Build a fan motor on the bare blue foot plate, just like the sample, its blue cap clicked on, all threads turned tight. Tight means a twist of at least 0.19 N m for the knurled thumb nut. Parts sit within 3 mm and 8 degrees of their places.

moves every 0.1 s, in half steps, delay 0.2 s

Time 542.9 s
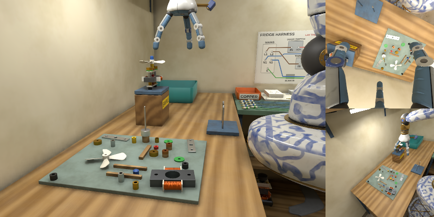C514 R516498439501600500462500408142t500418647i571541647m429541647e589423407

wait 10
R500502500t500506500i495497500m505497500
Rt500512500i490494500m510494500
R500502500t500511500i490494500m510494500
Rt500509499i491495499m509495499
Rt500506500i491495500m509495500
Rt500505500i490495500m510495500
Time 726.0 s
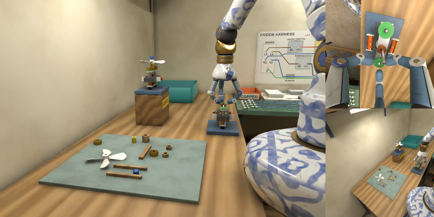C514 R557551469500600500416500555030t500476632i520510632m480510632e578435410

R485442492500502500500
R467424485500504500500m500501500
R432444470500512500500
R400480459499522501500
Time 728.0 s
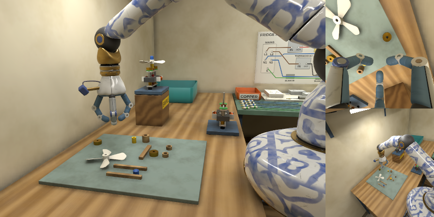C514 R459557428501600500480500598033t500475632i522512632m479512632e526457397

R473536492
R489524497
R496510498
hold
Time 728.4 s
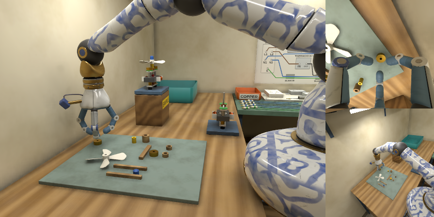C514 R449566424501600500484500599033t500475632i522512632m479512632e518469395

R499500501
hold
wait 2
R500512503
R497524503
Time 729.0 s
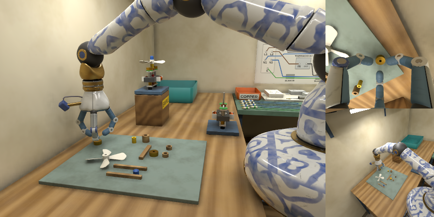C514 R449567424500600500484500599033t500475632i522512632m479512632e518470395

R499526501
R500520500
R500510500
R500504500
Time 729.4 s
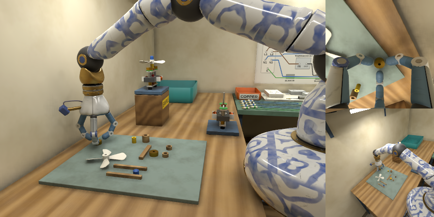C514 R448571424500600500484500599033t500475632i522512632m479512632e517473396

hold
hold
Rt500503500i498499500m502499500
Rt500505500i496498500m504498500
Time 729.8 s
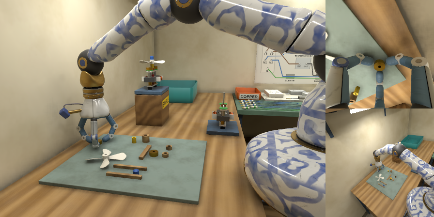C514 R448572424500600500484500599033t500475632i522512632m479512632e516474396

Ri496498500
Rt500504500i496498500m504498500
Rt500503500i496498500m504498500
Rt500503500i496498500m504498500
Rt500498500i496498500m499500500
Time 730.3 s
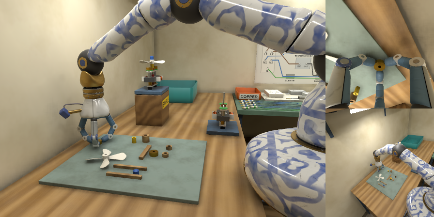C514 R448572424500600500484500599024t500480632i518510632m482510632e516474396

Rt500500499i498499498m502498498
Rt500504497i494497495m506496495
Rm508496495
Ri495497497
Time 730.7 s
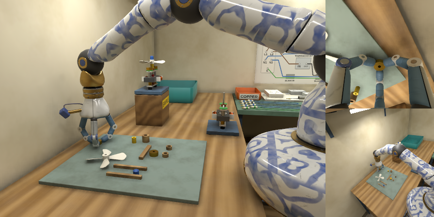C514 R448572424500600500484500599022t500480633i515509633m483510633e516474396

Rm506497497
hold
hold
R507482502
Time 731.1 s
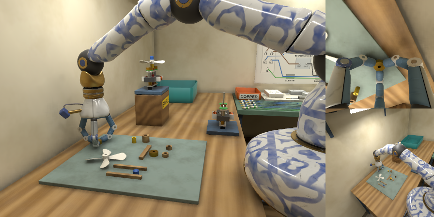C514 R448572424500600500484500599019t500481632i515508632m485509631e516474396

R518466505
R550450513500504500500
R581444523500508500500
R608448528500512500500t500505497i494496496m506496496e570408511
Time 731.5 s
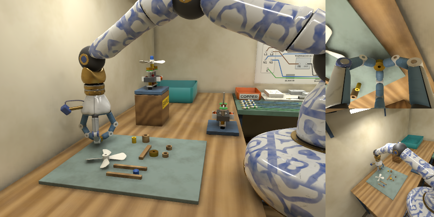C514 R450569425500600500484500599019t500481632i515508632m485509632e518470396

R623460533499514499500t500506497i493496496m507495496
R627466535499514499500t500506496i492495495m508495495
R629468533499516499500
R630468535500516497500
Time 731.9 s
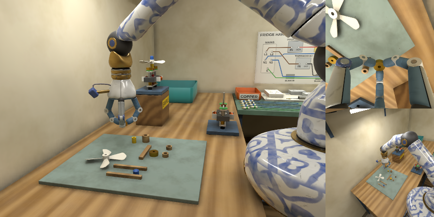C514 R472558431499600500492500600019t500482632i515508632m485509631e533451397

R630468535499516496500
R629468533497516497500
R629466533499514499500
R629466536500514497500
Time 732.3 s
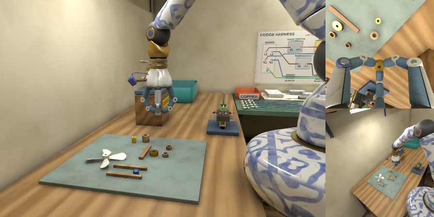C514 R500551438499600501504499600019t500482632i515508632m485509631e549437396

R629468536500516497500
R623472533499516499500
R618474530499514499500
R599488525500510497500
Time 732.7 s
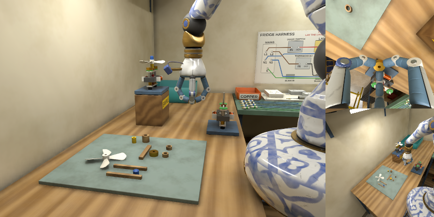C514 R528544445499600501515499599019t500482632i515508632m485509631e565429393

R577502521500506497500
R549512515
R527514508t500505498i494495496m507496497
R511508503t500504498i496496497m505496498
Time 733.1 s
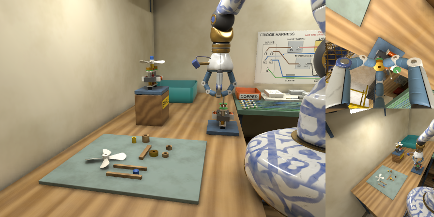C514 R550541451499600501522500598019t500482632i515508632m485509631e573427391

hold
Rm505496497
hold
hold
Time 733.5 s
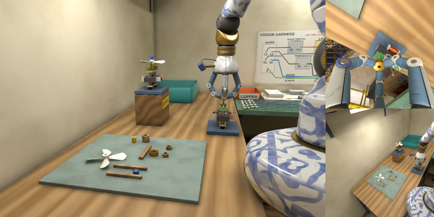C514 R553543452500600500523500597019t500482632i515508632m484509632e573427393

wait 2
R500502500
R500506500
R501510501
R501512501
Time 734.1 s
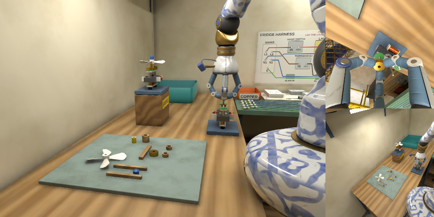C514 R553544452500600500523500597019t500482632i515508632m484509632e573427393

R500512500
R501510499
R501510499
R500510500
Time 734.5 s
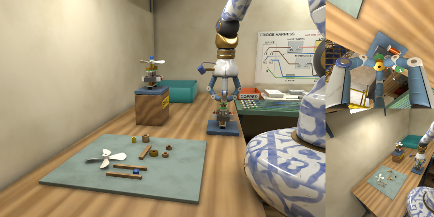C514 R553546452500600500523500597019t500482632i515508632m484509632e572428394

R499510501
R500510500
R500510500
R500510500
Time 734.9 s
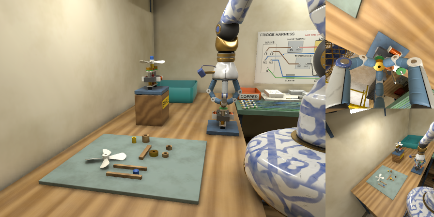C514 R553548452500600500523500597019t500482632i515508632m484509632e572429396

R500512500
R500500500
Rt500505498i495496497m506495496
hold
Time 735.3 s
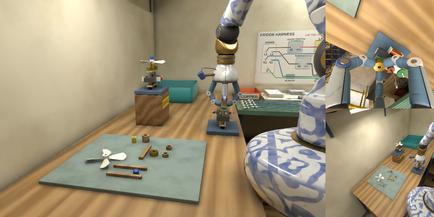C514 R553550452500600500523500597019t500482631i515508631m485508632e571429397

hold
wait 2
R500500500500504500500
R500500500500528500500t500504498m505496497
R500500500500556500500
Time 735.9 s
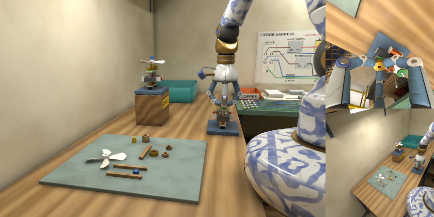C514 R553550452500600500523500597019t500482632i515508632m485508632e571429397

R497500500500580500500t500505498
R497500500500588500500t500505497i494496496m506495495
R499500501500558500500t500506497i493495496m508494495
Ri493495495m508494494
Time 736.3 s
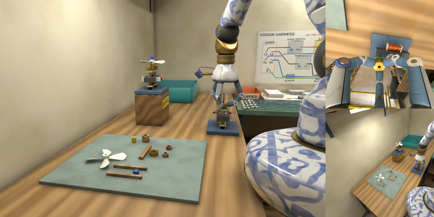C514 R553550452500600500565500576019t500482632i515507632m484509632e569429396

hold
R499500501500500500500
Rt500505498i495496497m506495496
Rt500502499i498499499m502498499
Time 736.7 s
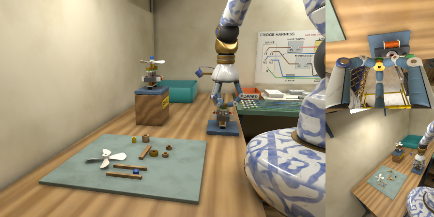C514 R553550452500600500577500564019t500482632i515507631m484508632e568430396

Rt500499500i501500500m499500500
Rt500498500i501501500m499501500
Rt500498500i502501500m499501500
hold
R499500499500492500500
R500492497500452500500
R502484496500410500500
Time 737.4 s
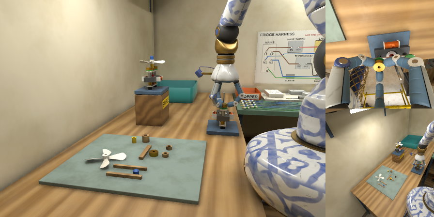C514 R553550452500600500577500564024t500479632i517509632m482510632e568430396

R500482497500390500500
R499486499500386500500i501501500
R500492500500388500500m499500500
R501496501500396500500
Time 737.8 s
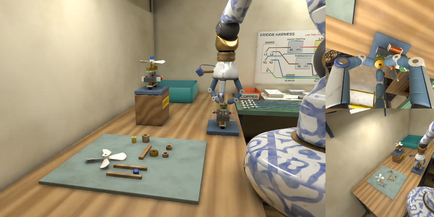C514 R553548451500600500530500595024t500479632i517509632m482510632e571428395

R500498500500436500500m499501500
R500500500500478500500
Rt500500501i501501501
hold
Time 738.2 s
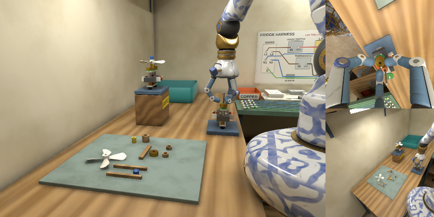C514 R553546451500600500461500592026t500479632i518510632m481510632e574428395

Rt500503500i498499500m502499500
Rt500505500i496498500m504498500
Rt500505500i495498500
Ri496498500m504498500
Rt500503498i495497497m505497497
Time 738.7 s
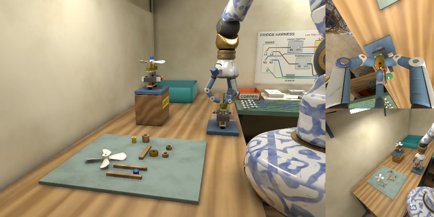C514 R553547451500600500460500592023t500481632i517509632m483510632e574428395

Rt500501500i499499500m501499500
R500500500t500503498i496497497m504497497
R500508500t500506497i491495495m508495495
R501516501500508500500t500499501i501501501m499500501
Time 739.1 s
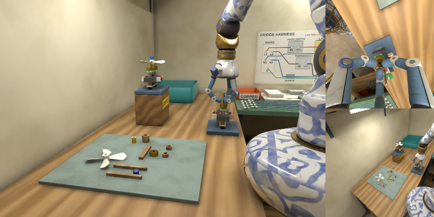C514 R553547451500600500460500592013t500485632i512507631m487507631e574428395

R501512501500548500500m497502503
R500504500500590500500
R499504499500608500500t500496503i505503503m496502503
R499506499500614500500t500495503i504503503m496502503
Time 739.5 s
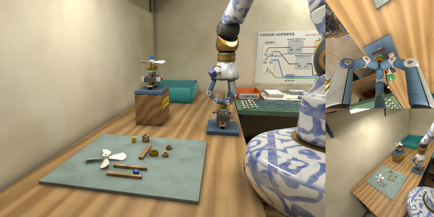C514 R553548451500600500475500597007t500488630i509505630m490506630e573428396

R499506499499614501500t500495504i504503504
R499504499499598501500i504503504m496502504
R500496500500518500500t500496504i505503504
R500490500501434499500t500496504i505504504m496501504
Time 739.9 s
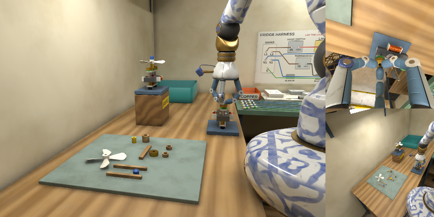C514 R553548451500600500555500584011t500486631i511506631m489507631e569429395

R500490500501396499500
R500494500499388499500t500500499i499500499m500500499
R500500500499386499500t500502498i497498498m502499498
R500506500500394500500
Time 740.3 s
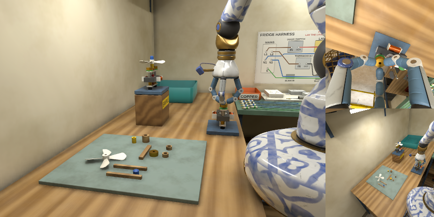C514 R553547451500600500531500595020t500482635i516510635m485508635e571428394

R500510500500434500500t500502499
R500514500500486500500
R499510501500544500500
R500510500500590500500
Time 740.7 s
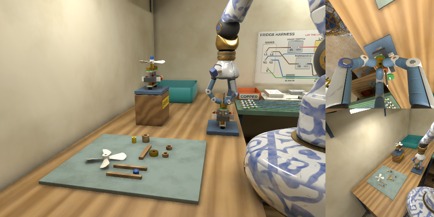C514 R553548451500600500461500592015t500484633i513508633m486507633e573428396

R500508500500612500500e489504500
R499508499500616500500
R500508500499616501500
R500506500499600501500
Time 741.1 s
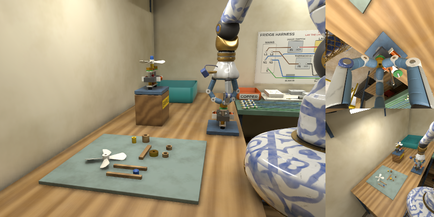C514 R553548451500600500514500599014t500485632i513507632m487507632e571429395

R500498500500520500500t500499502
R500490500501436499500i500502502
R500490500501398499500i500501501
R500494500500388500500t500500499
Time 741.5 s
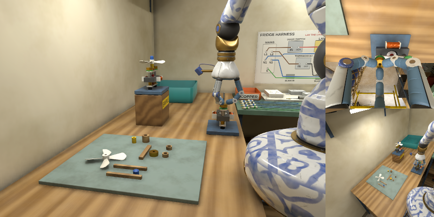C514 R553548451500600500564500577014t500485632i513507632m487507632e569429394

R500500500500388500500i500499499
R500504500500396500500
R500510500499434499500
R500514500500484500500
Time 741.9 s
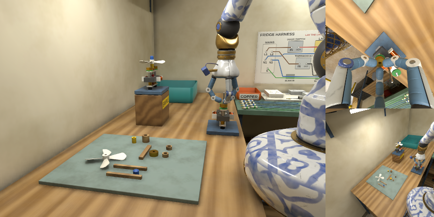C514 R553547451500600500488500599015t500485633i513508633m487508633e573428395

R500510500500544500500
R500508500500592500500t500500501
R500508500500612500500i500501501m499500501
R500508500499616501500
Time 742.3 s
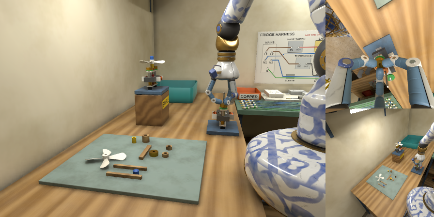C514 R553548451500600500473500596014t500485632i513507632m487508632e573428396

R500508500499616501500
R500506500500600500500t500499502i500502502m499500502
R500498500500520500500m498500502
R500490500500436500500
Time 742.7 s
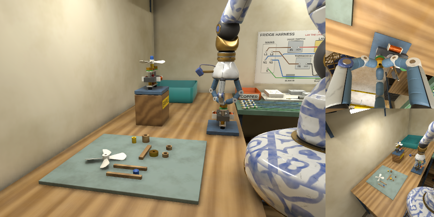C514 R553548451500600500554500584013t500485632i513507632m488508631e569429395

R500490500501398499500
R500494500501388499500i500499500m501500500
R500500500500386500500t500500499i500499499
R501504501499394499500
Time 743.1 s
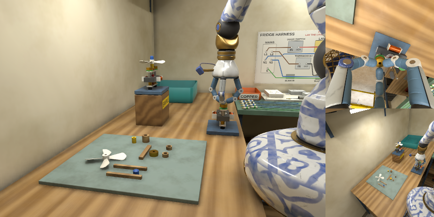C514 R553547451500600500531500595015t500484633i513509633m486507633e570428394

R500510500500436500500
R500514500500486500500
R500510500500544500500
R500508500500592500500t500500501
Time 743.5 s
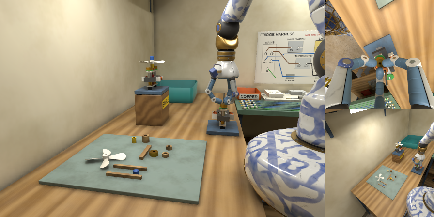C514 R553547451500600500463500593014t500484633i513508633m487508633e573428395

R499508499499612501500m499500501
R499508499499616501500i500501501m498500501
R500506500500616500500
R500506500500608500500i500501502m498500502
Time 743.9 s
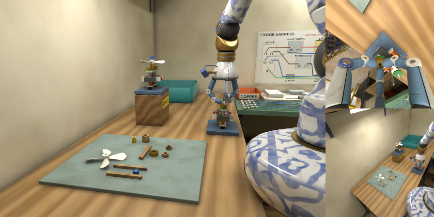C514 R553548451500600500514500599013t500485632i513507632m488508632e570429395

R500506500500568500500t500499502
R500506500500526500500
Rt500499502m497500502
hold
